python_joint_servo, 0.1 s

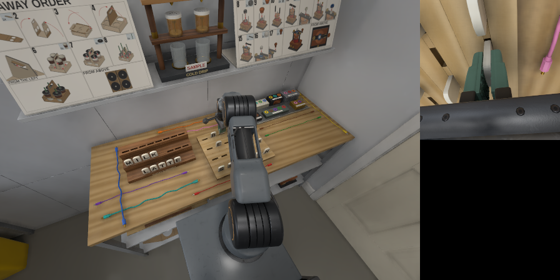R joints 19 65 68 0 47 -110, 600 -185 58, 1 0 -100, 100 2 1, 7. Torso joints 543. Base. Camera 10 137 804, 57 -24 -79, -38 -92 0
arm.servo_j([0.330, 1.131, 1.186, 0.003, 0.818, -1.918])
arm.gripper.move(0.007)
torso.move(0.543)
base.move(0.000, 0.000, 0.000)

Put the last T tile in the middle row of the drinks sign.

arm.servo_j([0.315, 1.055, 1.235, 0.003, 0.847, -1.903])
arm.gripper.move(0.000)
